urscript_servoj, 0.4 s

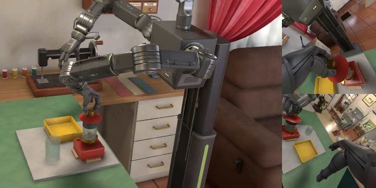R joints 126 66 -124 126 80 -48 34, 472 -204 1144, 0 0 -100, 87 49 0, 81, tips 13 -11 103, 20 89 104, 5 90 105, -8 34 56, -18 33 50. L joints 107 21 -126 79 148 -80 -119, 466 86 1067, 0 0 -100, 91 41 0, 29, tips 13 -18 105, 20 -60 105, 5 -59 106, -8 -34 55, -18 -32 50. Torso joints 829. Base. Camera 906 1367 1793, -41 -81 -42, -91 40 11
servoj([2.1969, 1.1474, -2.1729, 2.1927, 1.4030, -0.8438, 0.5982]) # right
rq_move(0) # right
set_thumb([0.013, -0.011, 0.103]) # right
set_index([0.020, 0.089, 0.104]) # right
set_middle([0.005, 0.090, 0.105]) # right
set_ring([-0.008, 0.034, 0.056]) # right
set_little([-0.018, 0.033, 0.050]) # right
servoj([1.8612, 0.3712, -2.1956, 1.3868, 2.5901, -1.3949, -2.0720]) # left
rq_move(164) # left
set_thumb([0.013, -0.018, 0.105]) # left
set_index([0.020, -0.060, 0.105]) # left
set_middle([0.005, -0.059, 0.106]) # left
set_ring([-0.008, -0.034, 0.055]) # left
set_little([-0.018, -0.032, 0.050]) # left
set_torso([0.829])
set_base([0.000, 0.000, 0.0000])

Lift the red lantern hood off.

servoj([2.1971, 1.1471, -2.1729, 2.1937, 1.4020, -0.8442, 0.5998]) # right
set_thumb([0.013, -0.010, 0.103]) # right
set_ring([-0.008, 0.034, 0.055]) # right
servoj([1.8609, 0.4827, -2.1671, 1.4909, 2.5869, -1.2163, -1.8092]) # left
rq_move(227) # left
set_thumb([0.017, -0.056, 0.088]) # left
set_index([0.018, -0.041, 0.100]) # left
set_middle([0.004, -0.040, 0.098]) # left
set_ring([-0.008, -0.034, 0.053]) # left
set_little([-0.017, -0.033, 0.048]) # left
